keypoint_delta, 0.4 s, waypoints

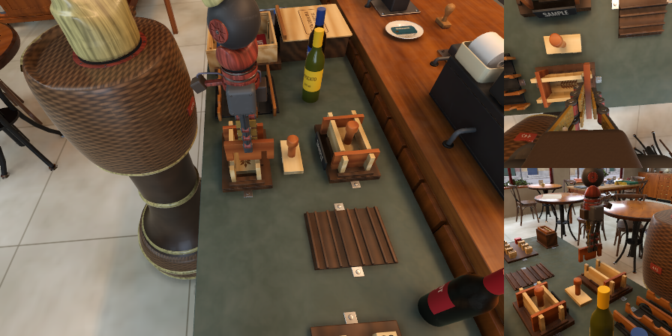R -36 483 438, 1 100 0, 2 -1 -100, 11. Camera 645, -4 80 60, 100 6 0

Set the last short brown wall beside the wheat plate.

R487519513498501489499501511
